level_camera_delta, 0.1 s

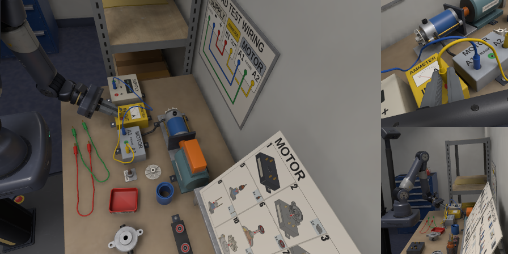R -188 672 535, 89 44 -8, -9 1 -100, 11. Base. Camera 765, 9 80 59, 99 -12 0

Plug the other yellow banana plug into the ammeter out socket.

R500505501500500500489 B500500500
